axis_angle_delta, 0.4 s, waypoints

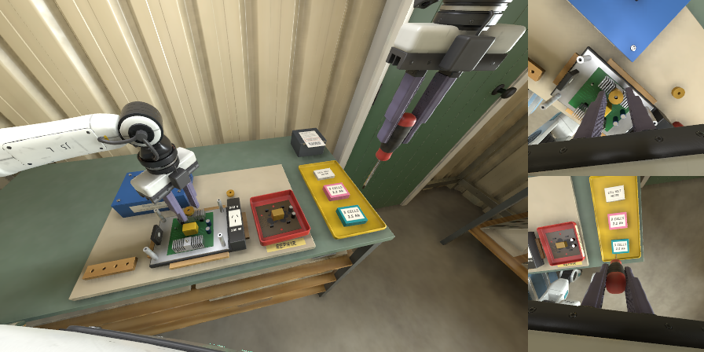R 485 -202 309, 0 0 -100, 8 -100 0, 29. L 397 257 87, 0 0 -100, 94 -34 0, 37. Base. Head 8 45. Camera 151 11 497, 70 10 -71, 14 -99 0

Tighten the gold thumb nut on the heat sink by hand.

right position: 0.0 0.0 0.1; gripper: 0.0
left position: 0.0 0.0 0.0; rotation: 0.00 0.00 1.00 23.4; gripper: 0.0
